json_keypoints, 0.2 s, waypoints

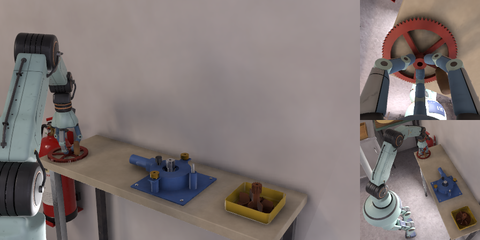R 446 371 27, 1 0 -100, 2 -100 0, 19, tips 0 -18 146, 15 9 146, -15 9 147. Base. Camera -453 -739 606, 78 53 -32, 56 -83 0
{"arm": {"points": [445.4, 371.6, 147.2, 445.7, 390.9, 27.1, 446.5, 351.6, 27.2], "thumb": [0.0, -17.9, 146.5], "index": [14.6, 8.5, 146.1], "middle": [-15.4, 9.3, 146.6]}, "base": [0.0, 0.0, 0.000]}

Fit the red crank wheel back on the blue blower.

{"arm": {"points": [446.9, 335.2, 183.0, 447.5, 347.0, 63.0, 447.9, 322.7, 63.1], "thumb": [0.0, -1.9, 139.5], "index": [-4.3, -1.5, 135.2], "middle": [4.6, -3.6, 134.6]}, "base": [-0.2, -0.2, 0.000]}
